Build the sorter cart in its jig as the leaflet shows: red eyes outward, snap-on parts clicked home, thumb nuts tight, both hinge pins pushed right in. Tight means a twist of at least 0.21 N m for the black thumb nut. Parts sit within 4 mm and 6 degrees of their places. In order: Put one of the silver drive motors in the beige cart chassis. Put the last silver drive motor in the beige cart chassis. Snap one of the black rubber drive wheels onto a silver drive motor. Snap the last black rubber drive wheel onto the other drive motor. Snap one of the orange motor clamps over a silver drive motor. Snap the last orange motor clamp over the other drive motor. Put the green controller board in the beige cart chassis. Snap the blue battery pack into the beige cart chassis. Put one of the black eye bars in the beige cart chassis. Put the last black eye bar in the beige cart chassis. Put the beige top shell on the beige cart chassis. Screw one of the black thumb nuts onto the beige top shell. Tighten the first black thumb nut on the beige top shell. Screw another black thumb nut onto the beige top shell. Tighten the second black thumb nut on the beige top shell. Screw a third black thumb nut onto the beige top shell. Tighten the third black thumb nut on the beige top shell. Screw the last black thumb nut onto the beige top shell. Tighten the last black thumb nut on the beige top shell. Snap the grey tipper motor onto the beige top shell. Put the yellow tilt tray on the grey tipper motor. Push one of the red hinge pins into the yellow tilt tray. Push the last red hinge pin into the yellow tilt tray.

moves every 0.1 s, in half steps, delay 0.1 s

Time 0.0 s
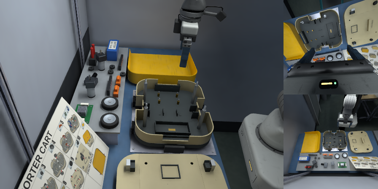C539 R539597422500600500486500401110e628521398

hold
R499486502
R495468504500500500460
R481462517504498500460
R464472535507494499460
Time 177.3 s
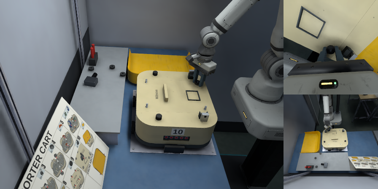C539 R573656467501600499450501586027e629523466

hold
hold
hold
hold
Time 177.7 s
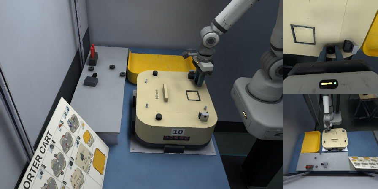C539 R573656467501600499480501598027e629523466

hold
R496498500501506503511
hold
hold
R497500501500504500500
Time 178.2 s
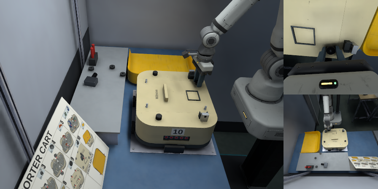C539 R572656467500600499481501598037e629523466

hold
R502500501
hold
hold
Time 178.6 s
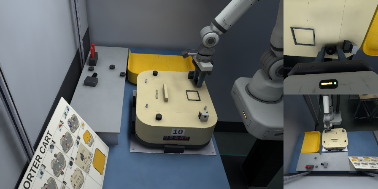C539 R572656467500600499483501598038e629523466

hold
R500476500
R497452501500496500513
R483430506500482500500
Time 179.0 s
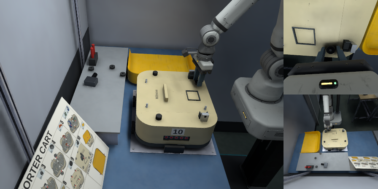C539 R572653468500600499483501598038e630523466

R463424514500464500500
R444438519501444498500
R435458521501428498500
R436476520500420500500
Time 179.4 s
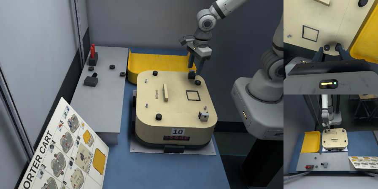C539 R564639470500600500453500589051e637522466

R444484519500420500500
R451490518500420500500
R455492516500418500500
R455496514499418502500
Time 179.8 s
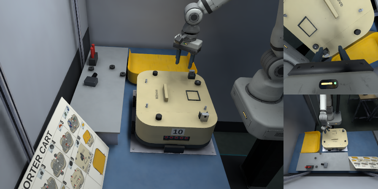C539 R552636474501600499412501548051e628523467

R459496512501418503500
R461498513502418501500
R463498514500418500500
R460500514500418500500
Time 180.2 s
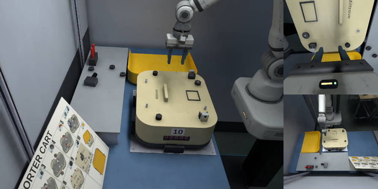C539 R544636477500600500400500491051e622525468

R460498514500418500500
R461500513502418501500
R461500513502418501500
R461500513500418500500
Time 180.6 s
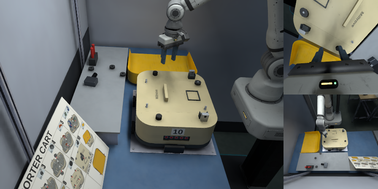C539 R535636480500600500423500436051e615528470

R461502513500418500500
R461502513500418500500
R463502514500418500500
R463502514500418500500
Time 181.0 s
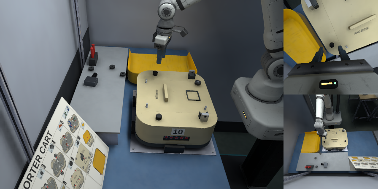C539 R527636482500600500472500404051e608531471

R463504514500418500500
R461504513502418501500
R461504513501418503500
R461506513500418500500
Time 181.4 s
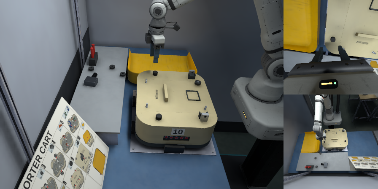C539 R519637485500600500530500405051e601534473

R463506514500418500500
R461506513500416500500
R461506513502418501500
R461508513502418501500
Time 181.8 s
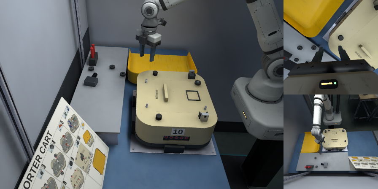C539 R511638488500600500579499439051e595539474

R463508514500418500500
R463510514500418500500
R461510513500418500500
R455514514500418500500
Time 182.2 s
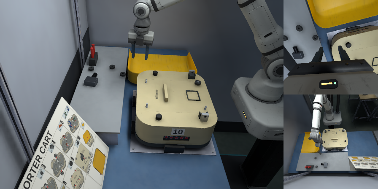C539 R503640491500600500600500493051e588544476

R452518517500418500500
R448524519502418501500
R444530519501420503500
R442548518499428502500
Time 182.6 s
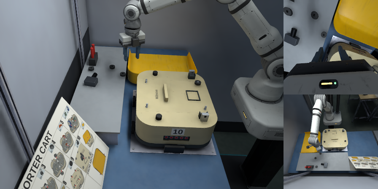C539 R492644494500600500586500550051e580552478

R445564517500438500500
R462566511500460500500
R484554505502480501500
R496528503
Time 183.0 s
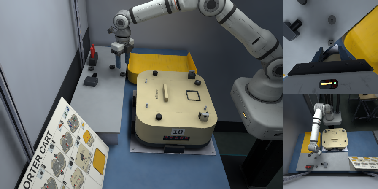C539 R483657497501600500562500578051e569566480

R500510500499498502500
hold
hold
hold
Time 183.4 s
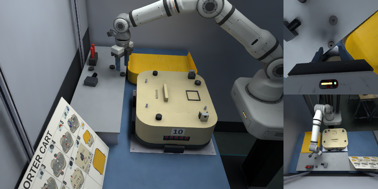C539 R483659497500600500560500580051e568567481

hold
R503514499
R504528500501502498500
R504538500
R503540499
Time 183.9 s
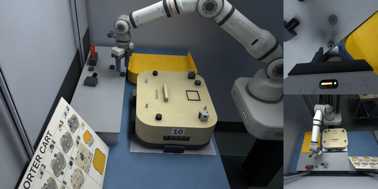C539 R483662497500600500561500579051e568568481

R503536499
R502530501
R500518500
hold
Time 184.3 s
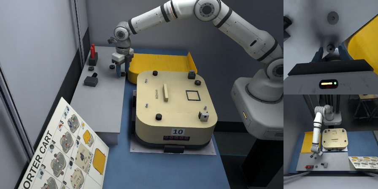C539 R483669497501600500561500579051e566571481

hold
hold
hold
R500500500500500500460
R500502500500500500460
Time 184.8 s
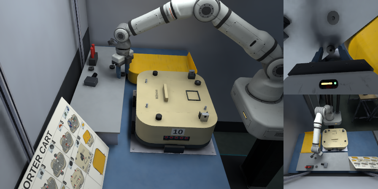C539 R483670497501600500561500579051e566572481

R500502500500500500460
R500500500500500500460
R502498501500500500465
hold
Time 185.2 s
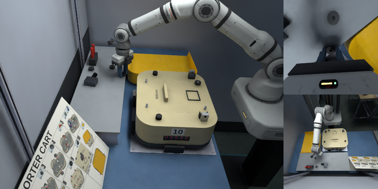C539 R483671497501600500561500579029e566572481

hold
R500496500
R501478498
R508458493
R529442477
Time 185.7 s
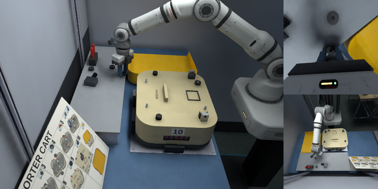C539 R483669497501600500561500579028e566571481

R551436458
R574440441
R586450431
R592458425
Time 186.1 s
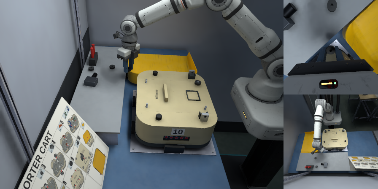C539 R493657489500600500561500579028e575557476

R595462425
R595466425499498497500
R595468425499494497500
R596470423498482499500
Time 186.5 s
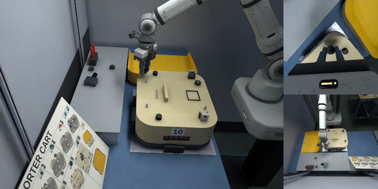C539 R512649474500600500561500579028e591541469

R596472423498472499500
R595474425500460500500
R592476425501452498500
R589478426501450498500
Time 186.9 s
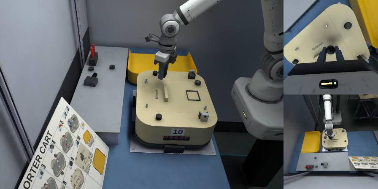C539 R532643458500600500545500589028e608531462

R591480427498450499500
R592482425498448499500
R592484425498450499500
R593490424499456497500
